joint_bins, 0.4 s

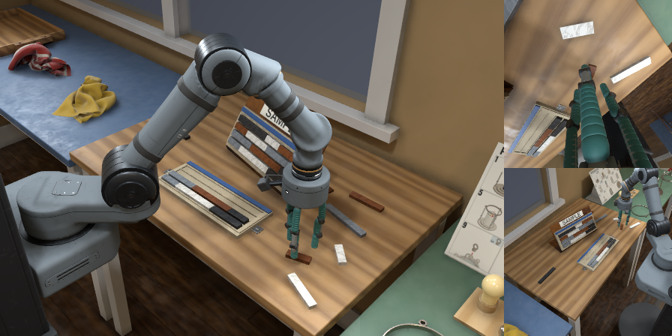R joints 45 -12 33 108 -13 46 -34, 471 -307 47, -1 0 -100, -18 -98 0, 54. Torso joints 741. Base. Camera -255 -853 875, 59 57 -57, 70 -71 1

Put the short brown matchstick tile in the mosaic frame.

128 128 131 128 129 124 128 108 128 128 128 128
